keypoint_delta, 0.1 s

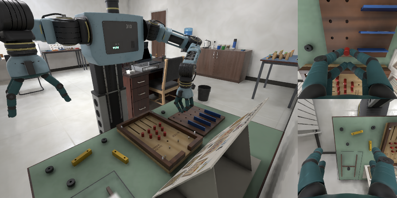R -316 177 383, 0 100 0, 74 0 67, 112, tips 19 -66 131, 19 66 131, -19 66 131, -19 -66 131. L 182 390 715, 0 100 1, 68 0 -74, 8, tips 18 11 131, 19 -14 131, -19 -6 128, -19 6 128. Base. Camera 1256, -1 41 91, 100 2 0

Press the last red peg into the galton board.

R499500500501500500501500500i500500500r500500500 L451499421494500505505500493t500489495i500519491m500509496r500491496 B500500500
